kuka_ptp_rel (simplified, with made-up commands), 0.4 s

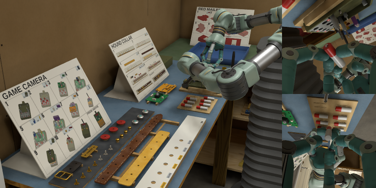R joints 68 23 -72 121 -136 87 95, 412 70 163, 10 57 -81, -89 41 18, 26, tips 0 -21 147, 18 11 147, -18 11 147. L joints 46 51 -59 106 -83 71 2, 410 103 109, -15 -85 -51, 98 -18 0, 7, tips 0 20 132, 6 -5 132, -5 -4 132. Torso joints 422. Base. Camera 70 1642 663, 37 -85 -38, -92 -40 0

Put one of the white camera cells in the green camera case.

R: PTP_REL {A1 -0.89, A2 -0.61, A3 -0.28, A4 -1.14, A5 -0.08, A6 -0.65, A7 -0.28}
R: GRIP(26.0)
L: GRIP(0.0)
